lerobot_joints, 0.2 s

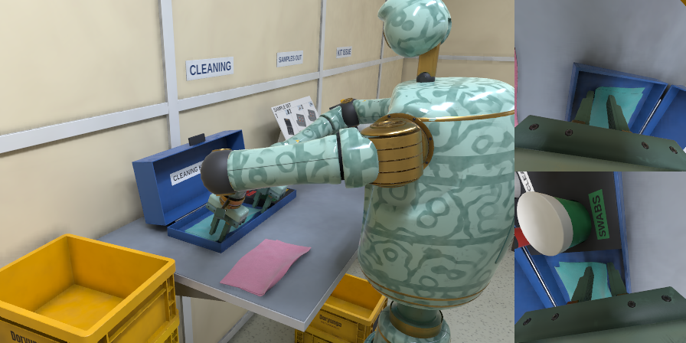R joints 86 29 -108 90 -140 69 -37, 550 -140 25, 37 1 -93, -93 -4 -37, 26. L joints 85 22 -106 87 -144 74 -30, 551 95 27, 39 0 -92, 92 5 39, 25. Torso joints 386. Base. Camera -111 943 587, 50 -80 -32, -85 -53 0
{"right_j1.pos": 85.9, "right_j2.pos": 29.0, "right_j3.pos": -108.3, "right_j4.pos": 90.3, "right_j5.pos": -140.2, "right_j6.pos": 69.5, "right_j7.pos": -37.3, "right_grip.pos": 23, "left_j1.pos": 84.7, "left_j2.pos": 22.1, "left_j3.pos": -106.5, "left_j4.pos": 87.4, "left_j5.pos": -143.7, "left_j6.pos": 74.3, "left_j7.pos": -30.0, "left_grip.pos": 23, "t1.pos": 385.8, "forward.pos": 0.0, "left.pos": 0.0, "turn_left.pos": 0.0}

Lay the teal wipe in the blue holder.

{"right_j1.pos": 87.1, "right_j2.pos": 29.5, "right_j3.pos": -108.3, "right_j4.pos": 91.8, "right_j5.pos": -139.9, "right_j6.pos": 70.6, "right_j7.pos": -37.3, "right_grip.pos": 29, "left_j1.pos": 85.9, "left_j2.pos": 22.6, "left_j3.pos": -106.4, "left_j4.pos": 89.1, "left_j5.pos": -143.4, "left_j6.pos": 75.4, "left_j7.pos": -30.0, "left_grip.pos": 29, "t1.pos": 385.9, "forward.pos": 0.0, "left.pos": -0.1, "turn_left.pos": 0.0}
